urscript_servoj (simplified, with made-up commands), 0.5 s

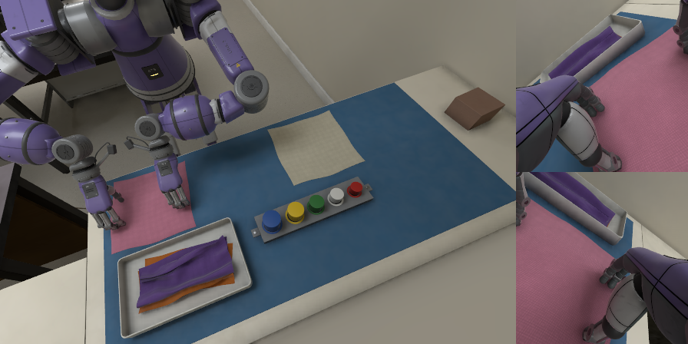R joints 91 71 -98 133 -159 64 -95, 418 -229 14, 1 0 -100, 100 -6 1, 70, tips 15 4 124, 21 89 125, 4 89 125, -12 90 122. L joints 91 17 -96 115 23 -92 95, 429 -50 15, 2 0 -100, -100 6 -2, 70, tips 15 -3 124, 21 -89 126, 4 -89 125, -12 -90 122. Torso joints 410. Base. Camera 867 122 674, -53 12 -84, 35 93 -9
right: servoj([1.5956, 1.2369, -1.7103, 2.3156, -2.7766, 1.1240, -1.6508])
right: rq_move(69)
right: set_thumb([0.015, 0.004, 0.124])
right: set_index([0.021, 0.089, 0.125])
right: set_middle([0.004, 0.089, 0.125])
right: set_ring([-0.012, 0.090, 0.122])
left: servoj([1.5870, 0.3042, -1.6681, 1.9986, 0.4067, -1.6125, 1.6537])
left: rq_move(68)
left: set_thumb([0.015, -0.003, 0.124])
left: set_index([0.021, -0.089, 0.126])
left: set_middle([0.004, -0.089, 0.125])
left: set_ring([-0.012, -0.090, 0.122])
set_torso([0.410])
set_base([0.000, 0.000, 0.0000])

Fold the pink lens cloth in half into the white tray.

right: servoj([1.5950, 1.2345, -1.7120, 2.3091, -2.7728, 1.1222, -1.6546])
right: rq_move(119)
right: set_thumb([0.015, 0.010, 0.124])
right: set_index([0.021, 0.083, 0.125])
right: set_middle([0.005, 0.084, 0.125])
right: set_ring([-0.012, 0.085, 0.122])
left: servoj([1.5837, 0.3038, -1.6657, 1.9917, 0.4142, -1.6078, 1.6508])
left: rq_move(120)
left: set_thumb([0.015, -0.009, 0.124])
left: set_index([0.021, -0.085, 0.126])
left: set_middle([0.004, -0.084, 0.125])
left: set_ring([-0.012, -0.086, 0.122])
